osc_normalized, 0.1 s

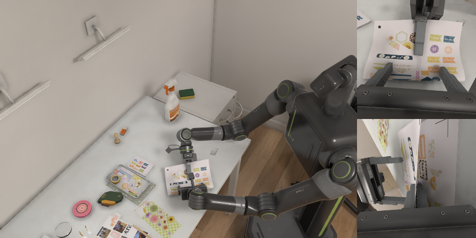R 581 -147 83, 7 79 -61, -5 -61 -79, 2. L 588 -91 90, -7 -76 -64, -100 8 0, 100. Camera 813 808 1436, -14 -70 -70, -98 21 -2

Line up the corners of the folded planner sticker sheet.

[0.000, 0.000, 0.000, 0.000, 0.000, 0.000, 0.99, 0.000, 0.005, -0.043, 0.000, 0.000, 0.000, -0.82]
